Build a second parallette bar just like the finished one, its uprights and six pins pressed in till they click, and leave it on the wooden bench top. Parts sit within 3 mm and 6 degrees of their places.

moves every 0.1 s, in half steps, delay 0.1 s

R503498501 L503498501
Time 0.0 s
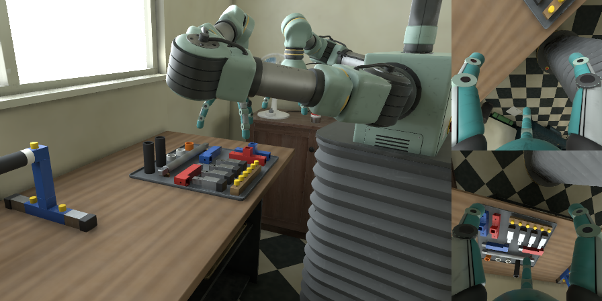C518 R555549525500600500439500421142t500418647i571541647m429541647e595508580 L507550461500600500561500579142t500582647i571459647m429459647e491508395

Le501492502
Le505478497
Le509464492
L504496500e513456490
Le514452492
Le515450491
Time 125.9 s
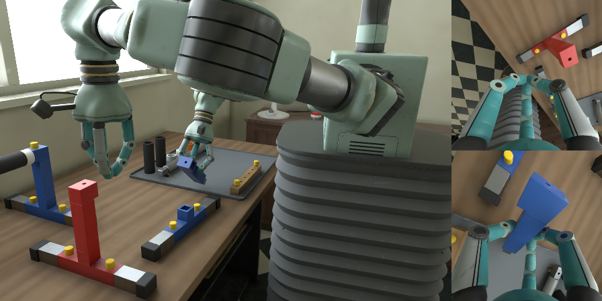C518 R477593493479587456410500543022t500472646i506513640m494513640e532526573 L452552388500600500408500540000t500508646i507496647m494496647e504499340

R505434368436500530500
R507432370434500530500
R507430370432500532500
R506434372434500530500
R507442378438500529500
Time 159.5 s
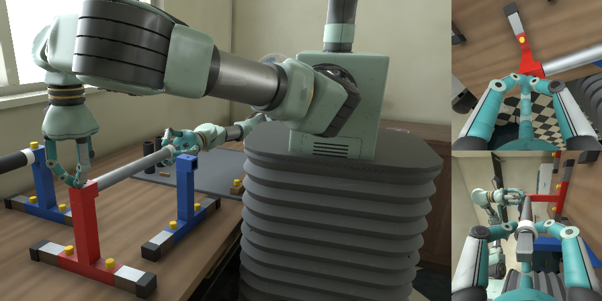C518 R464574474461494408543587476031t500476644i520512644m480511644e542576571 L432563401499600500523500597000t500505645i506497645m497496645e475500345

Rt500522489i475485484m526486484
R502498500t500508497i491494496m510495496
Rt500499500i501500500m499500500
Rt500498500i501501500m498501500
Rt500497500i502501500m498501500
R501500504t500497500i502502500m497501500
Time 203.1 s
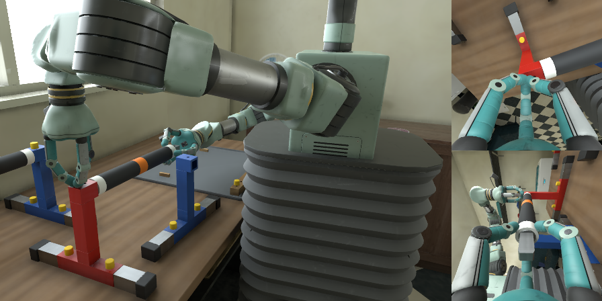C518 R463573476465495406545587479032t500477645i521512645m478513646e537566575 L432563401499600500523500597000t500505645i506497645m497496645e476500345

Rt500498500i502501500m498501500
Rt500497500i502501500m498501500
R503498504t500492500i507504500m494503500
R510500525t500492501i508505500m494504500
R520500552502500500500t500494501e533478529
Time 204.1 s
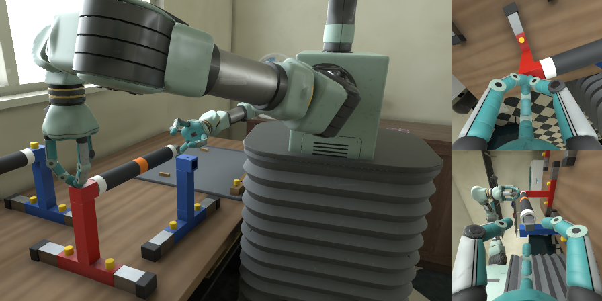C518 R469572495465507407549587488056t500465647i531518647m469518646e547555584 L432563401499600500523500597000t500505645i506498645m497496645e476500345

R520428630576502468500e541344540
R518426617581506461500
R517428597582512457500
R516436550579520447500
R514444498574530442500
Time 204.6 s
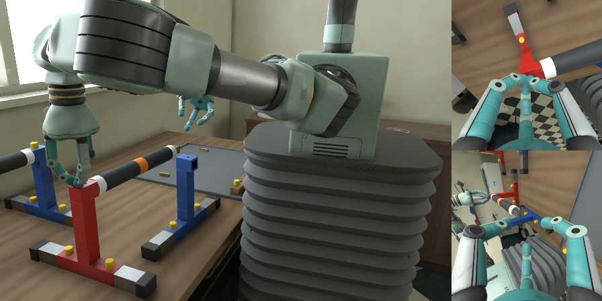C518 R474560519471558424568568527055t500464647i531518647m469518646e555526593 L432563401499600500523500597000t500505645i506498645m497496645e476500345

R510460436562540442500
R507474390551548448500
R507488357539552454500
R507494345530552461500
R508498341527554466500
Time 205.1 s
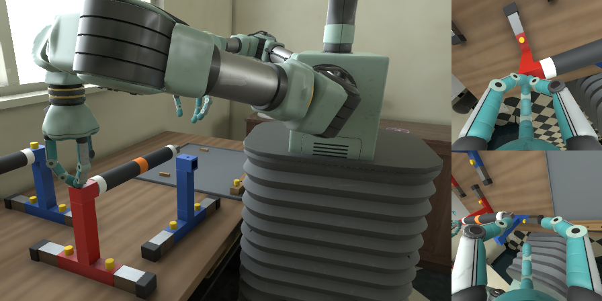C518 R476554505483589458593528523055t500464647i531518647m469518646e536504584 L432563401499600500523500597000t500505645i506498645m497496645e476500345

R508500341525554468500
R508500341526556470500
R508500339526556472500e380434324
R508500339527556476500
R508500341527556480500
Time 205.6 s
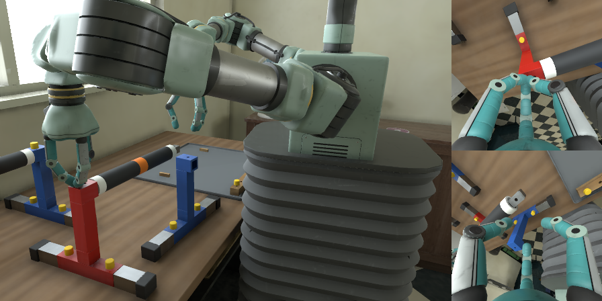C518 R477555475492598480599506490055t500464647i531518647m469518646e508489556 L432563401499600500523500597000t500505645i506498645m497496645e476500345

R507502347528554482500
R509504359526550484500
R506514392521538489500
R505526428513526494500
R503526465
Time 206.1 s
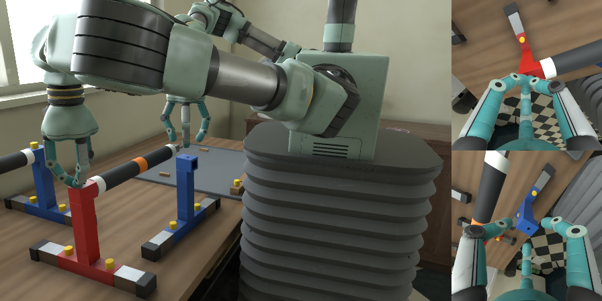C518 R479556448500600499591500458055t500464647i531518647m469518646e494482518 L432563400499600501523499597000t500505645i506498645m497496645e476500345

hold
hold
hold
hold
hold
hold
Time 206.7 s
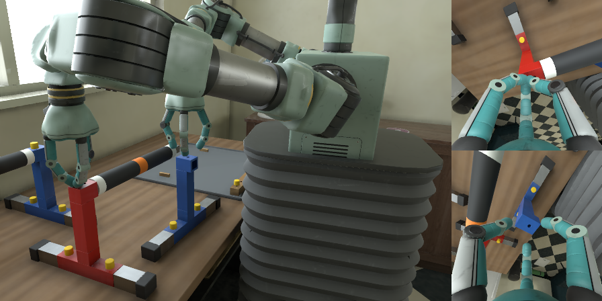C518 R479559446500600500589500455055t500464647i531518647m469518646e493484512 L432563400499600501523500597000t500505645i506498645m497496645e476500345

hold
R503498504
hold
hold
R500498502
hold
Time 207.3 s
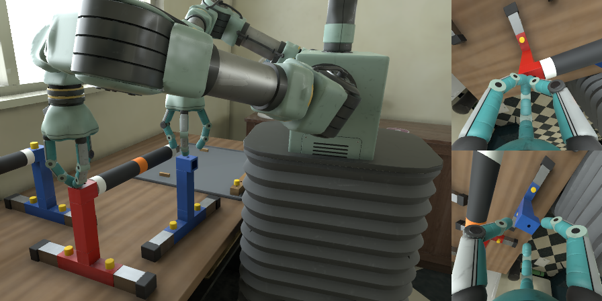C518 R479559446500600500589500455055t500464647i531518647m469518646e493484512 L432563400499600501523500597000t500505645i506498645m497496645e476500345

hold
R498522502500504500500
R498544502500506500500
R498560502
R498560502
R500542502
hold
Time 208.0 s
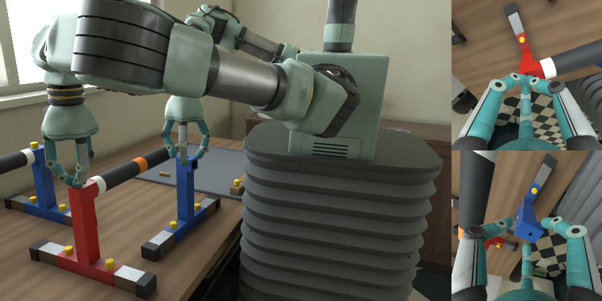C518 R478567446500600500588500453055t500464647i531518647m469518646e491488512 L432563400499600501523500597000t500505645i506498645m497496645e476500345

hold
hold
hold
Rt500505500i496497500m503498501
Rt500512500i489493500m509494501
Rt500513500m510494500
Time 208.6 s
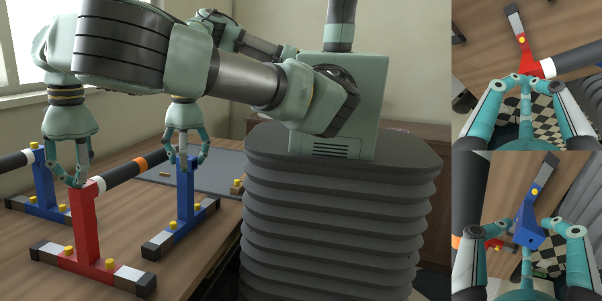C518 R478570446500600500588500452054t500466647i530518647m469518646e490490512 L432563400499600501523500597000t500505645i506498645m497496645e476500345

Rt500506500i495497500m509494500
Rm505497500
Rt500507497i491495496m507496497
Rt500517493i479488490m518490490
Rt500519492i476487488m521488488
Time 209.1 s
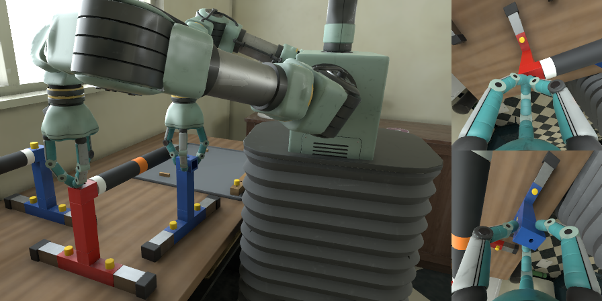C518 R478570446500600500588500452033t500476647i522512647m478512647e490490512 L432563400499600501523500597000t500505645i506498645m497496645e476500345

Rt500517492i478488488m520489489
Rt500515493i479489489
R500494500m519490490
R500486500
R500472500
R502442502t500516492i477488487m522489488
R501416508500502500500t500518492i475487486m524488487
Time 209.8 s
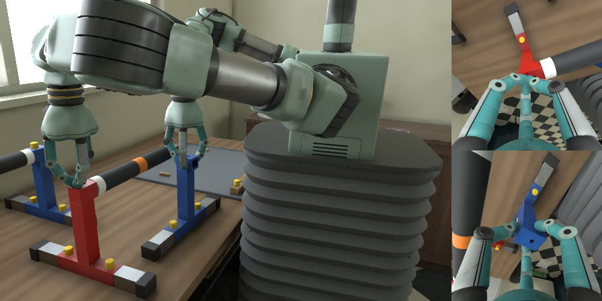C518 R478568446500600500588500453030t500479646i521511647m479511646e490490512 L432563400500600501523500597000t500505645i506498645m497496645e476500345

R505414530500510500500m524489487
R507424558500518500500t500517492
R512450589500528500500t500516492i476487486m523489487
R513470613500534500500t500515493i477488488m522489489
R513486627500542500500m521490489
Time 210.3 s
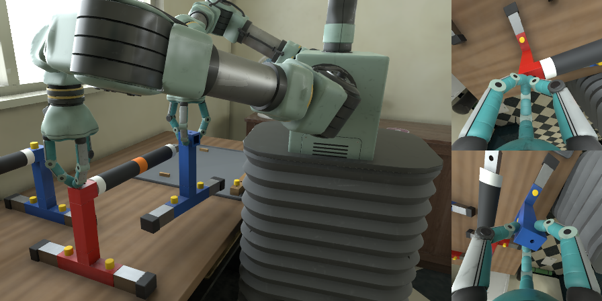C518 R479555455500600500583500444030t500479646i521511647m479512646e495481520 L432563400499600501523499597000t500505645i506498645m497496645e476500345

R512492632500548500500i477489488
R505494623500560500500t500514493i478489488
R497494610500572500500
R487494585500580500500
R479494562502586500500
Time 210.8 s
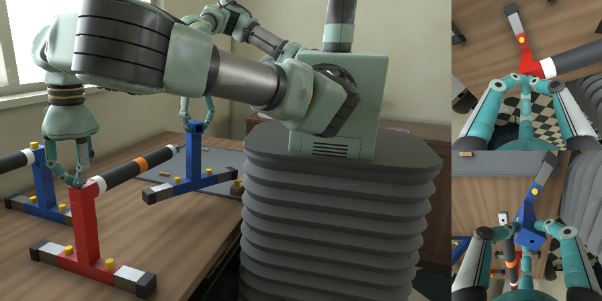C518 R480555479500600499556500417030t500479646i521511647m479512646e503481542 L432563401499600501523500597000t500505645i506498645m497496645e476500345

R472494545502586500500 L501516494
R469494537502588500500t500515493i477489488m522490488 L501516492
R469494533500588500500 L500516488
R471496533500588500500 L498516488
R472510531500582500500 L498516486
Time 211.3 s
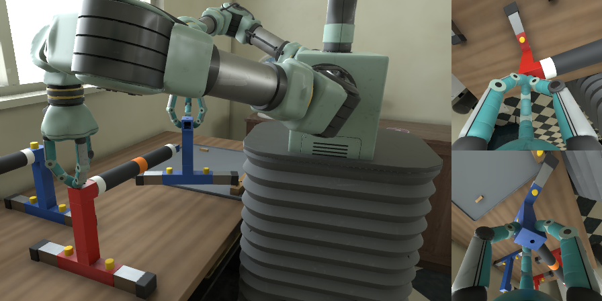C518 R474555489500600500500500400030t500479646i521511647m479512646e507482549 L432563400500600501523500597000t500505645i506498645m497496645e476500345

R476528526500572500500 L498516484
R482552515500550500500e485536506 L497516482
R488566504e480540501 L497516482
R493564495e479536495 L497516482
R497550490 L498516484
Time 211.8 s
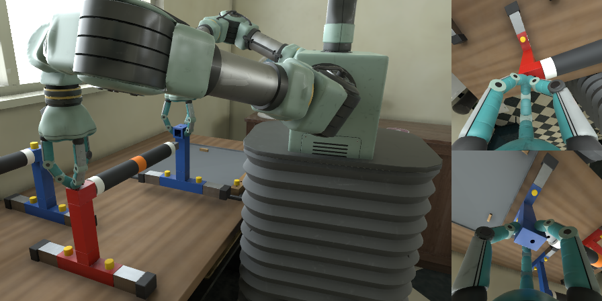C518 R470564493500600500462500408030t500479646i521511647m479512646e506488551 L431563399500600501523499597000t500505645i506498645m497496645e476500344

R498528490i477490488m522491489 L498516486
hold
hold
Li463520463
hold
hold
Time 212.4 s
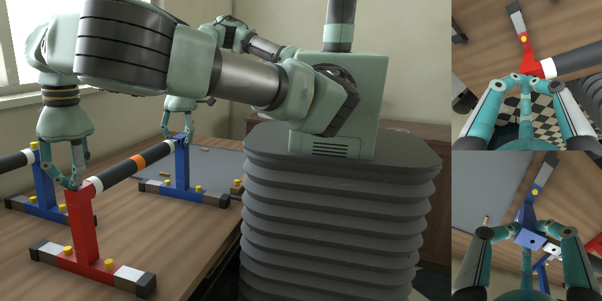C518 R470569492500600500461500408030t500479646i521512647m479512646e503492551 L431563398500600501523499597000t500505645i506498645m497496645e477500344

R499494496
R499492494500502502500
R498490490
R496490486498502502500
R495490483t500514494i476491488
R493492481
R492494477
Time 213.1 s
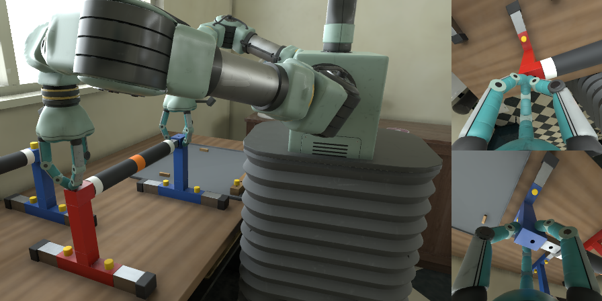C518 R469569490499600499461499408030t500479646i521512647m479512646e503492550 L431563398500600501523499597000t500505645i506498645m497496645e477500344

R492494475
R490496471t500513494i478492489m521492489
R490496471 L501516494
R490498471t500512494i479492490m520493490
R492498475498500500500 L501516496t500469477
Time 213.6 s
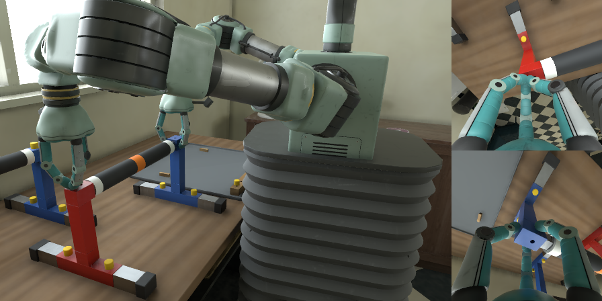C518 R467569486499600499460499408030t500479646i521512647m479512646e500492546 L431563398500600501523499597000t500505645i506498645m497496645e477500344

R493500483m521492490 L504516497
R497500490i477491489m522491489 L504516499
R499500494 L504516499
R502500498t500513494i476490488m523491488 L504516501
L504516501
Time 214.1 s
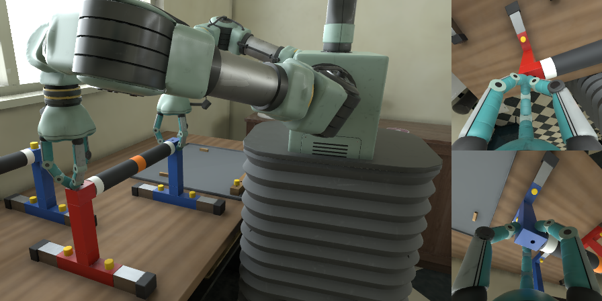C518 R466570483499600498460498408030t500480646i521512647m479513646e499493544 L431563399500600501523499597000t500505645i507497645m497496645e476500344

Ri475490487m524491487 L505516503
L505516503
hold
L504516501
L504516501
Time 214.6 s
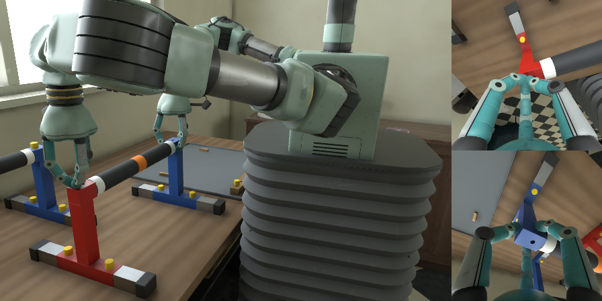C518 R466570483499600498460498408030t500480646i521512646m479512646e499493544 L431563400499600500523500597000t500504645i507497645m497495645e476500345

Rt500514493i474490486m525490486
R499498496
Rt500515493i473489486m526490486 L504516499
Rt500516493i472489485m527490485
Rt500517492i471488484m528489484
hold
R500502498t500513494i478491489m521491489 L504512499
R500500498t500504498i492497497m508497497 L504492499
R500498502t500499500i500501500m500501500 L502468500
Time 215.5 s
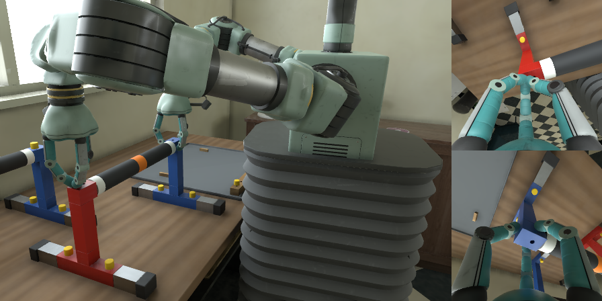C518 R466570483499600498460498408030t500479646i521511646m479512646e499493544 L432563400499600500523500597000t500504645i507497645m497495645e476500345

Rt500498500i501501500m498502500 L502448500500500500500
Rt500497500i502502500m497502500 L502436502
Rt500497500i502503500m496502500 L504450501
R505494503t500488500i508507500m492505500
R504470501t500489500i508506499
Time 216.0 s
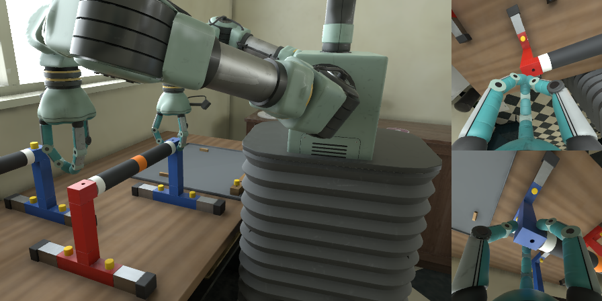C518 R466570483499600498461498408040t500474646i525514647m475514646e499493544 L431555400500600500523500597000t500504645i507497646m497495646e477496345

R502444502t500493500i505503499
R502428500i502501500
R504430501 Lt500475482i467517471m531521470
R504450501 Lt500480486i473514479m525517478
Lt500487491i480509486m518512486
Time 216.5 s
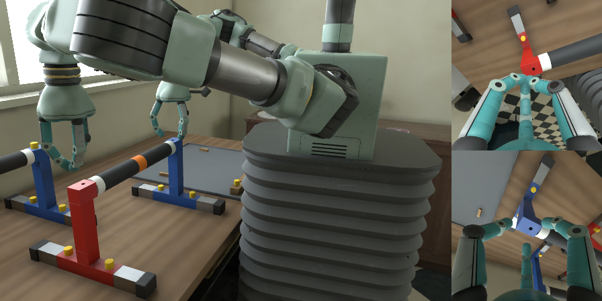C518 R466560483499600498461498408056t500464646i532518646m469518646e501488544 L431555400500600500523500597000t500505645i507497646m497495646e477495345

Lt500493495i488505493m511508493
Lt500499499i496501498m503503498
Li497501498m503503498
Lm503503498
L504496501
hold
R504498501
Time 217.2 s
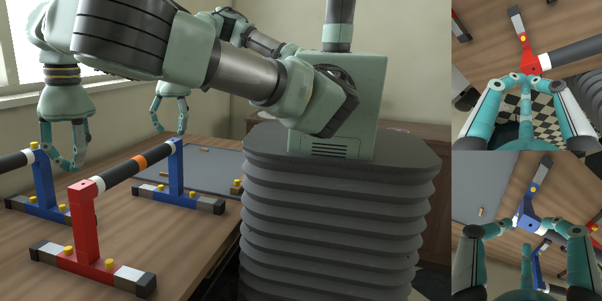C518 R466558483499600498460498408056t500464646i532518647m469518646e502486544 L431555400500600500523500597000t500507646i508497646m495495647e477495345

R505498503 L505496503
hold
hold
R504496501
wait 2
Li495501498 B496498500
B484494502
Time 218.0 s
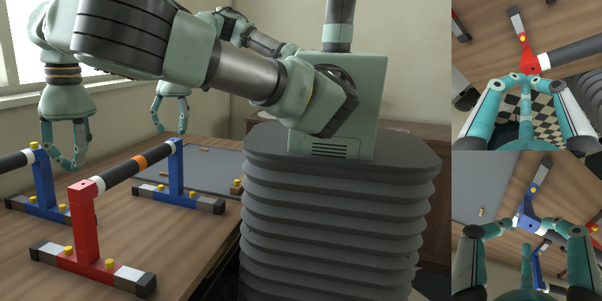C518 R466558483499600498460498408056t500464646i532518647m469518646e502486544 L432555400500600500523500597000t500507646i508497646m495495647e477495345

Lt500498498 B470488503
B459483504
B457482504
Lt500497499 B464485504
B478491503
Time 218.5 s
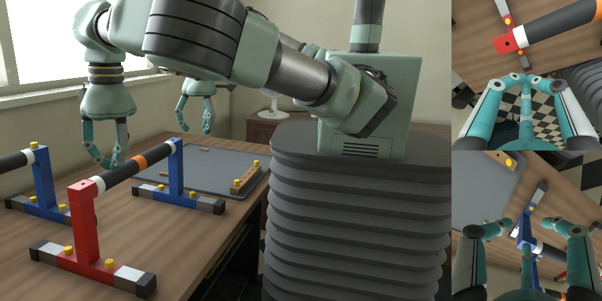C518 R487557485498600498462497408056t500464646i532518647m469518646e518485546 L453553401499600500521500598000t500508646i508497646m495496647e495495346

Ri499500500
hold
R488504498
hold
hold
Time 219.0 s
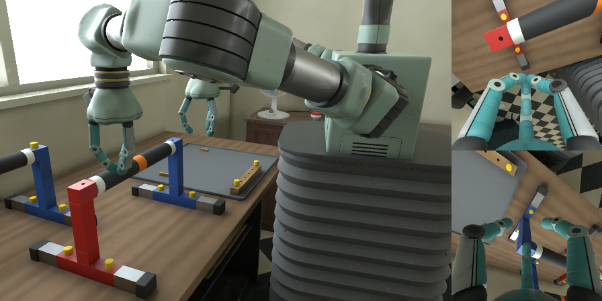C518 R486559484500600498462498408056t500464646i531518646m469518646e523486546 L453556400501600500521500598000t500508646i508497646m495495647e500495347

hold
hold
hold
hold
hold
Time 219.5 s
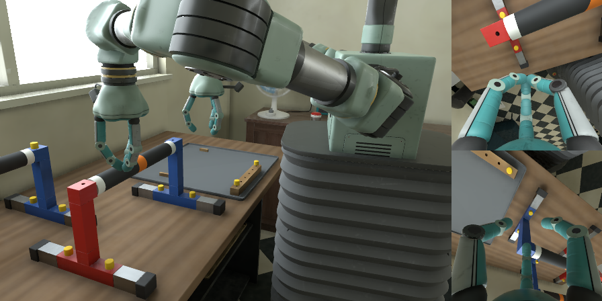C518 R489558484499600498462498408056t500464646i531518646m469518646e523486546 L455554401499600500521500598000t500508646i508497646m495495647e501495347

hold
hold
hold
R505492509500482500500t500503500i497498500m503498500 L515492524500492500500
R508486517500462500500t500511500i490494500m510495500 L529488547500482500500t500502499i500499499m498500499
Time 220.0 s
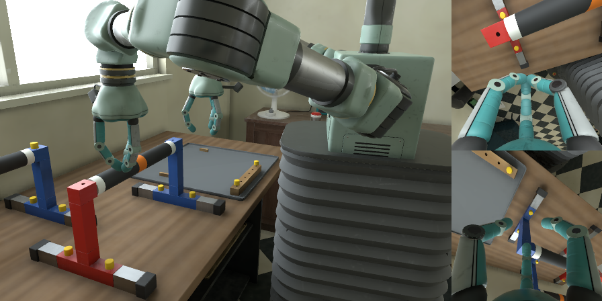C518 R489557484499600498462498407055t500464646i531518646m469518646e523486546 L455554401499600500521500598000t500508646i508497646m495495647e501495347

R512478527500436502500t500511500i490494500m510495500 L547482580500468500500t500511500i508494500m489494500
R517472534500416502500t500503499i496497499m504498499 L565478604500454500500t500516500i513491500m484491500
R519466538500404502500t500513495i483490492m517490492 L577478619500446500500t500514501i512492501m486492501
R522466539500400502500t500502500i497498499m502498499 L584482624500440500500t500507501
R522464539502398502500t500512496i485491493m514492494 L586490624500434500500t500502500m497499500
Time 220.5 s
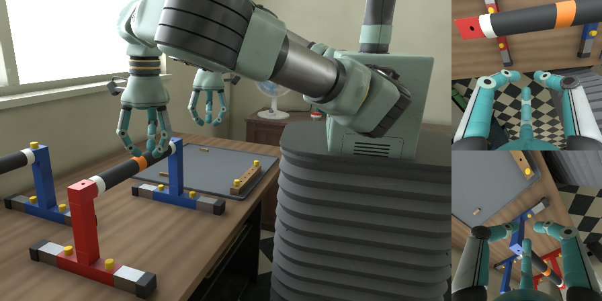C518 R491553490499600498509498400021t500480644i515509643m484509643e527483550 L465551417499600500496500600031t500524646i520489646m481488647e497493353

R520464540502396502500t500496503i506503504m495503504 L585496622500430500500
R520464540502396502500t500504499i494497499m506497499 L587502621502426500500t500499500i499500500
R520464540500396502500t500494503i509505504m492504504 L589506621502424498500i499501500
R520466540500396502500 L589508621502424498500m501501500
R520466540500396502500i507504503 L589510621502422498500t500499500i499501500
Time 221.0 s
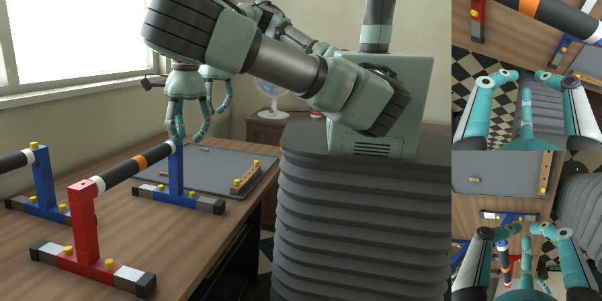C518 R494547497499600498571499429021t500480645i515509645m485509645e533479556 L481552441500600499450500587032t500524647i521488647m479487647e489492370

R520466540502396502500m497502501 L589514621502426500500
R520466542502396502500 L585522620500428500500
R525470547502398502500 L581534618500438500500
R532482554502400500500 L575546619500446500500
R548510570502416500500 L566560616502460500500
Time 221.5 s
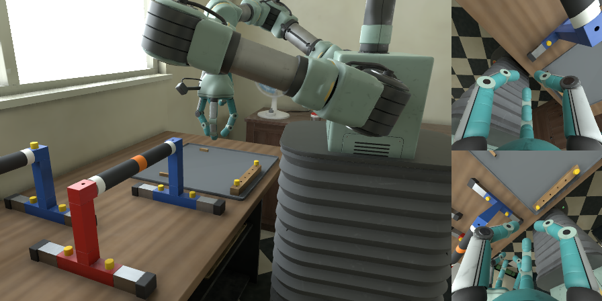C518 R498541506499600498600501492030t500477647i520511647m480511646e540477562 L497556465500600499416500554030t500523646i520489647m480488647e482495395

R562542584502436500500 L560572613502470500500
R573572591500470500500e570548583 L551584608502482500500
R577592588500500500500 L545592605
R576604582500528500500 L538598600
R573610577502544500500 L535604592
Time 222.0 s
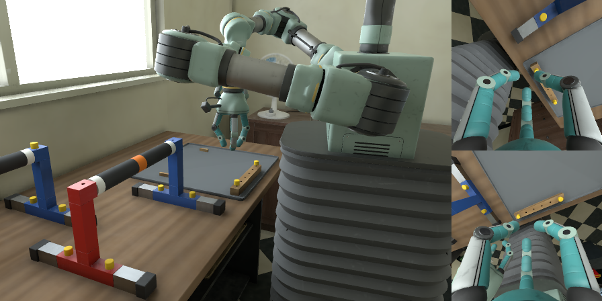C518 R510552523500600499598501521030t500477647i520511647m480511646e553483575 L508571487500600499408501540030t500523646i520489647m480488647e481505421

R573614573502554498500 L529612577
R572614571502556498500 L522616558
R572616571500558500500 L515604534
R570616569502558500500 L508580517
R565620564502554500500e572580541 L505548505
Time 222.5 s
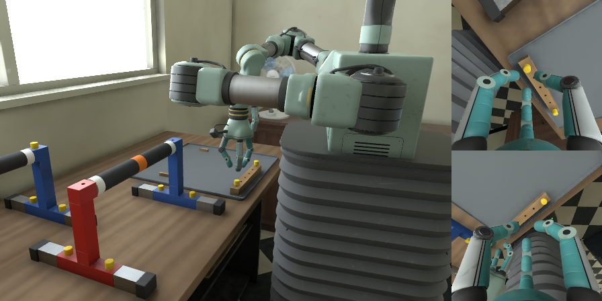C518 R523575538500600499599500485030t500477647i520511647m480511646e566499589 L513593501500600499408501539030t500523646i520489647m480488647e485521437

R558620555502546500500e563582532 L502524500
R541606537500532500500e541574521
R525584521e524564513
R511552509e507538505
hold
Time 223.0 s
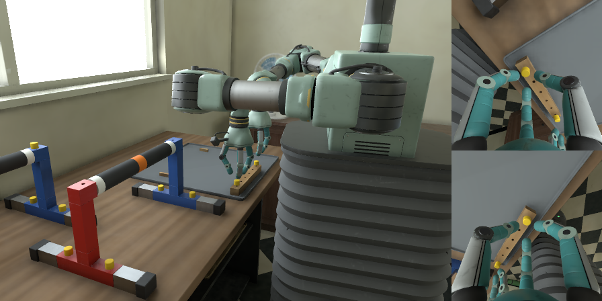C518 R532596547500600499592499461030t500477647i520511647m480511646e578514595 L513598501500600500408500539030t500523646i520489647m480488647e485525438

hold
R502500498
hold
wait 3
R499496496 L501498496
R499496494 L499498494
